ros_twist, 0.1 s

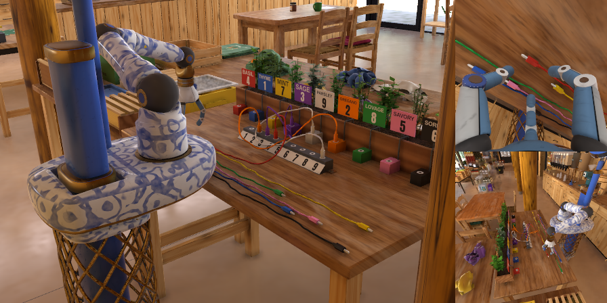R 358 377 885, -1 3 -100, 18 -98 -3, 65, tips 0 -41 146, 35 21 146, -35 20 146. Base. Camera -537 -1203 1505, 52 77 -38, 82 -57 -4

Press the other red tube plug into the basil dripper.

twist: {linear: {x: 0.000, y: 0.000, z: -0.006}, angular: {x: 0.00, y: 0.00, z: 0.00}}
gripper: {position: 0.065}
thumb: {thumb_x: 0.000, thumb_y: 0.000, thumb_z: 0.000}
index: {index_x: 0.000, index_y: 0.000, index_z: 0.000}
middle: {middle_x: 0.000, middle_y: 0.000, middle_z: 0.000}
cmd_vel: {linear: {x: 0.000, y: 0.000}, angular: {z: 0.00}}
